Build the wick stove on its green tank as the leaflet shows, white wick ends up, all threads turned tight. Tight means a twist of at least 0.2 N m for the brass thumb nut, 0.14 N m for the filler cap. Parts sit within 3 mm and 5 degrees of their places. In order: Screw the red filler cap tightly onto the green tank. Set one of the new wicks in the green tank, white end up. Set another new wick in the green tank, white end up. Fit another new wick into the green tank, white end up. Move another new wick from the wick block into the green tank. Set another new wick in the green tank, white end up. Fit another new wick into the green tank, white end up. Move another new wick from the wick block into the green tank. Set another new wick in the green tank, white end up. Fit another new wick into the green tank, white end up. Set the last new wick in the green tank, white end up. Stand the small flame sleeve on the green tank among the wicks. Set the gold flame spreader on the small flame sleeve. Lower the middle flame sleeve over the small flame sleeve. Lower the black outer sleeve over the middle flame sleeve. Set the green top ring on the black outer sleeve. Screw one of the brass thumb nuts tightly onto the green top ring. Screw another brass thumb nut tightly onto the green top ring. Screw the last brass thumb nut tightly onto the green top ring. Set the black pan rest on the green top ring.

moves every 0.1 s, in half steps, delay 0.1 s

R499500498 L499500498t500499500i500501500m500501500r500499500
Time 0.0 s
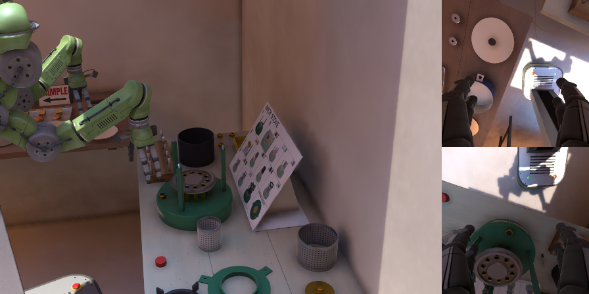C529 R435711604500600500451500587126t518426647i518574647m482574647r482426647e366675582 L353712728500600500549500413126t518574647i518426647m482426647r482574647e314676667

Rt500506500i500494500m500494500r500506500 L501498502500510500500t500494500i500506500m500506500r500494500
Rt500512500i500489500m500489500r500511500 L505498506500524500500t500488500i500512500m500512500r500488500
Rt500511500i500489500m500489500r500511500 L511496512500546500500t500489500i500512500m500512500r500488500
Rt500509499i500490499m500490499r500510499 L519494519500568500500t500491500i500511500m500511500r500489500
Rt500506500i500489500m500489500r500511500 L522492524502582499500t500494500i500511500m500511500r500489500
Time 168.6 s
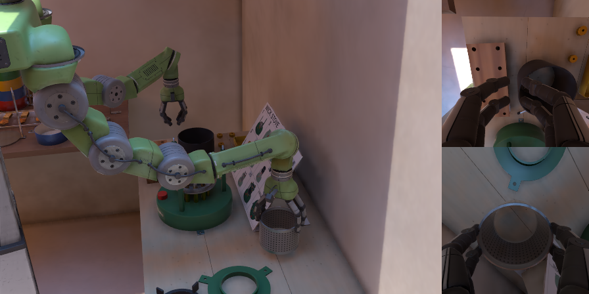C529 R538727550500600500413500549106t519438648i518561648m482561648r482439648e467664525 L451717702500600500599500513017t518517646i518483646m482484646r482516646e403660640

B480562453
B480561454
B481559456
B482556459
B484550462
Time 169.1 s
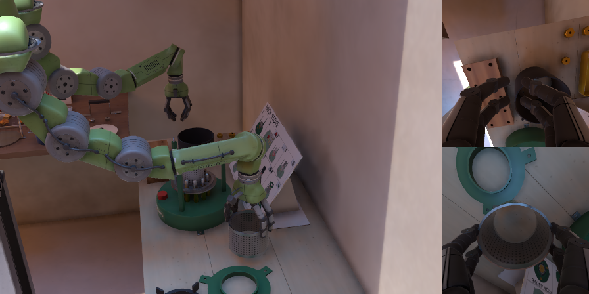C529 R515727547500600500422500562106t519438648i518561648m482561648r482439648e440664534 L455718712500600500600500496017t518517646i518483646m482484646r482516646e397660659

L500498497 B485543467
B488534474
B491526481
B495516488
hold
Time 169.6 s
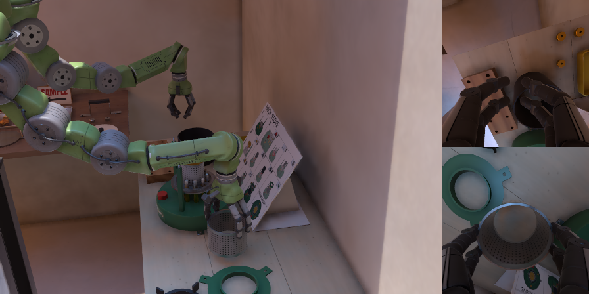C529 R501727548500600500428500570106t519438648i518561648m482561648r482439648e424664543 L457718718500600500599500486017t518517646i518483646m482484646r482516646e395659671

hold
hold
hold
hold
hold
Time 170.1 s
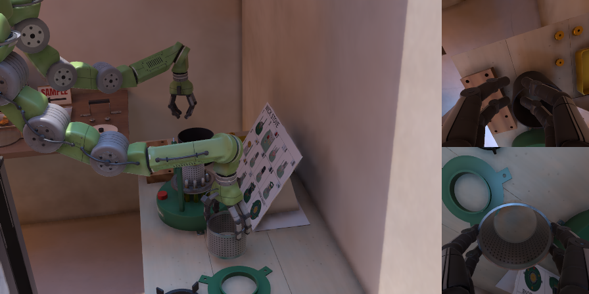C529 R501728547500600500429500570106t519438648i518561648m482561648r482439648e423664543 L458718717500600500599500486017t518517646i518483646m482484646r482516646e395660672

hold
hold
hold
hold
R493486508
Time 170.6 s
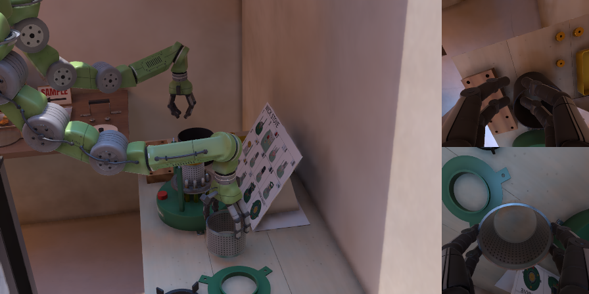C529 R501727548500600500429500570106t519438648i518561648m482561648r482439648e423664544 L458718718500600500599500486017t518517646i518483646m482484646r482516646e395660673

R487470519
R482448536
R475432548
R472420557
R471416558
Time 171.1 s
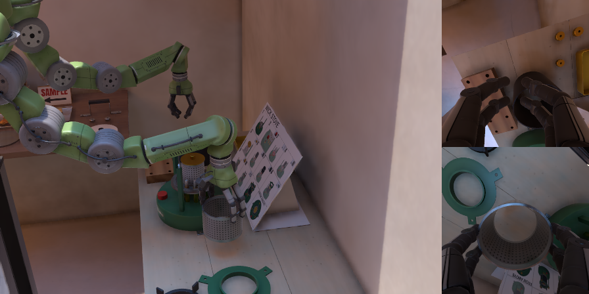C529 R497716556501600500429501570106t519438648i518561648m482561648r482439648e421664546 L458718718500600500599500486017t518517646i518483646m482484646r482516646e395660672

R471416558
R472416560
R472416560
R472416560
R469416560
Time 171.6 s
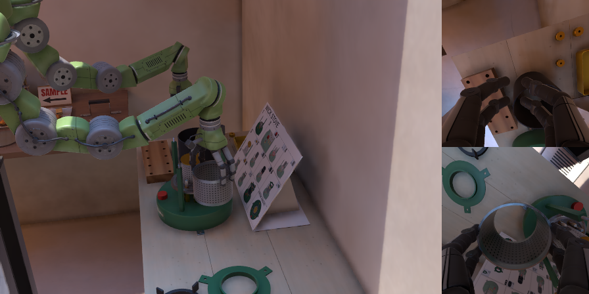C529 R490695571501600500429501570106t519438648i518561648m482561648r482439648e418658553 L458718718500600500599500486017t518517646i518483646m482484646r482516646e395659672

R469416560
R468424565
R466436572
R460464581
R458490588
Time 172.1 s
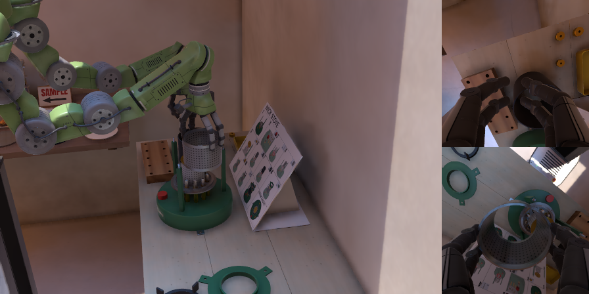C529 R481676592500600500429501570106t519438648i518561648m482561648r482439648e415641563 L458718718500600500599500486017t518517646i518483646m482484646r482516646e395659672

R458512585
R463520574
R474526549
R484522526
R493514508
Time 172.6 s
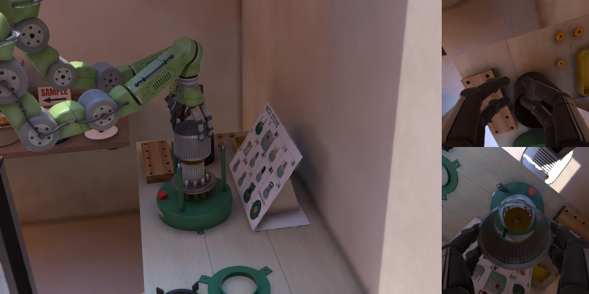C529 R474681608500600499429500570106t519438648i518561648m482561648r482439648e412645570 L458718718500600500599500486017t518517646i518483646m482484646r482516646e395659672

hold
hold
R498496497
Rt499518502i501472502m501473502r501528502
hold
R496506498
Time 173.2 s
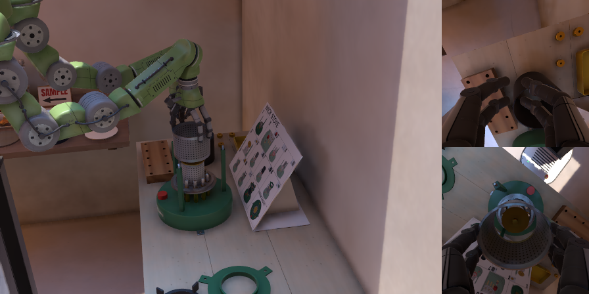C529 R474682609500600500429500570106t519439648i518561648m482561648r482439648e412647571 L458718718500600500599500486017t518517646i518483646m482484646r482516646e395660672

R498522497
R498544497e498526497
R496564498e494534495
R496576498
R497578500
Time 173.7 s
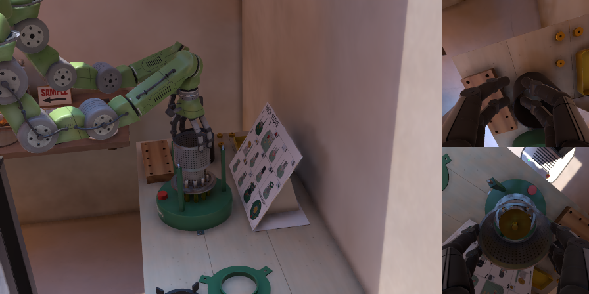C529 R474693609500600500429500570106t518439648i518561648m482561648r482439648e411652570 L458718718500600500599500486017t518517646i518483646m482484646r482516646e395660672

R497566500
R497548500
R499530498
R498520497
R498514497
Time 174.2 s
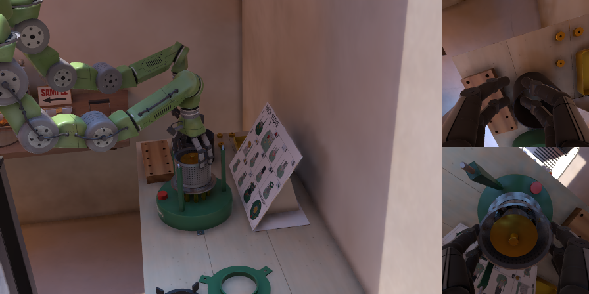C529 R474707610500600500429500570106t518439648i518561648m482561648r482439648e410661570 L458718718500600500599500486017t518517646i518483646m482484646r482516646e395660672

hold
hold
hold
R498500497t500509502i501486502m501486502r501514502 L500498493500494500500t500506500i500494500m500493500r500506500
R498502497t500499500i500500501m500500501r500500501 L503500488500488500500t500512500i500488500m500488500r500512500
Ri500501500m500501500r500499500 L509502479500482500500t500516500i500484500m500483500r500517500
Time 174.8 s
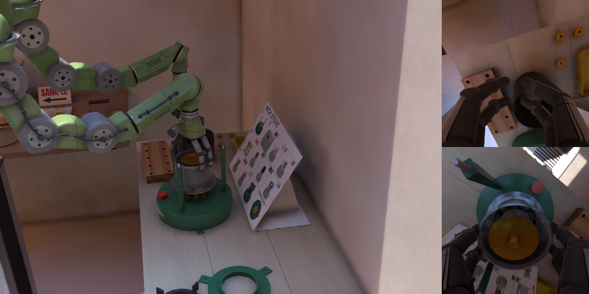C529 R474708610500600500429500570107t518438648i518561648m482561648r482439648e409662569 L458718717500600500599500488020t518518647i518482646m482483646r482517646e395660672

R498498497t500499500i500501500m500501500r500499500 L514504472500474500500t500517500i500482500m500482500r500518500
R498482497t500498500i500501500m500501500r500498500 L521504465500466500500t500517500i500481500m500481500r500519500
R498464494t500498500i500502500m500502500r500498500 L523506461500458500500t500518500i500481500m500481500r500519500
R501446482502494499500t500492500i500508500m500508500r500492500 L526506454500454500500t500518500i500481500m500481500r500519500
R505440462500486500500t500493499i500507499m500507499r500494499 L525506452502452499500t500518500i500481500m500481500r500519500
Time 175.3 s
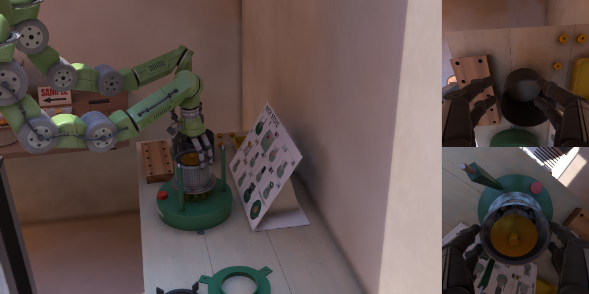C529 R474705609500600500429500570113t519435648i518564648m482564648r482436648e410661570 L463720710500600500599500514071t518544647i518457647m482457647r482543647e397662669

R508440437500474500500r500495499 L525506452502452499500t500518500i500482500m500482500r500518500
R513448416500466500500e503454463 L526508454500454500500t500518500i500482500m500482500r500518500e512502489
R518466403498460501500m500501499 L523506461500460500500t500509501i500487500m500487500r500513500
R521480396498456501500 L518506467500466500500t500506500
R521494393498456501500 L511510475500476500500t500503499i500498500m500498500r500502500
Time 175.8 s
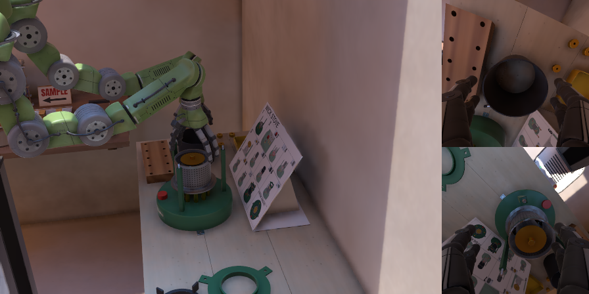C529 R478692590500600500412500547126t519428647i518571647m482571647r482429647e409651559 L470722698500600500584500555126t518572647i518427647m482427647r482573647e401663664

R519502394500456500500 L509512481499484498500t500502499
R517520398500456500500 L503514490499490498500
R517538404500458500500 L499512496
R517550408499462498500
R515556412499464498500
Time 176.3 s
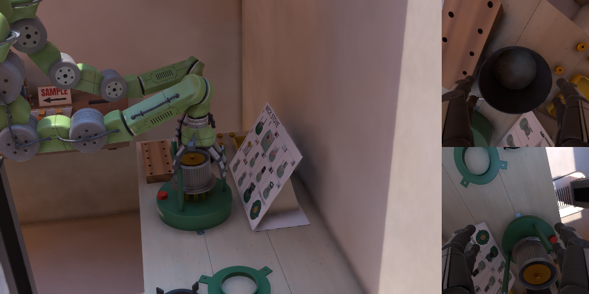C529 R483697564500600501401500510126t519428647i518571647m482571647r482429647e409653548 L472726695500600500577500564126t518574646i518426647m482426647r482574647e401664663

R515556415497464500500 L499498498
R514552421499466498500
R511540437499474498500
R507528458499482498500
R502512479
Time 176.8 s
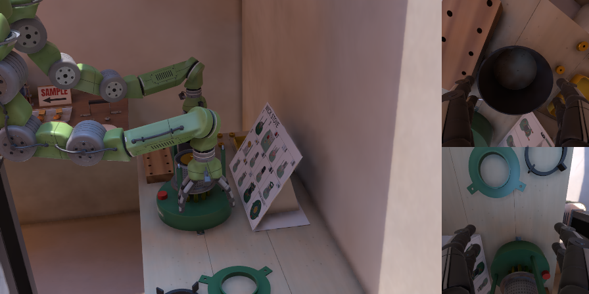C529 R487710544500600501402500482126t519428647i518571647m482571647r482429647e410657542 L472726695500600500577500564126t518574646i518426647m482426647r482574647e401664663

hold
R497498500
R498498501500500500500
hold
R497498500
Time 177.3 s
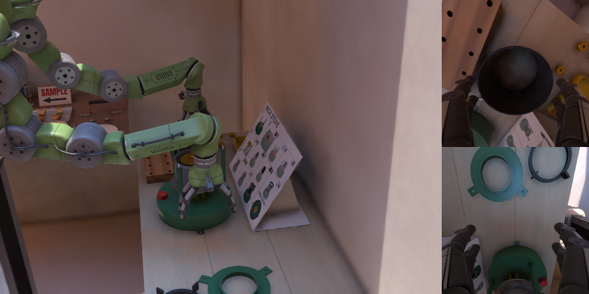C529 R487711543500600500402500480126t519428647i518571647m482571647r482429647e410657541 L472726695500600500577500564126t518574646i518426647m482426647r482574647e401664663

hold
hold
L496498501
hold
L496498501
hold
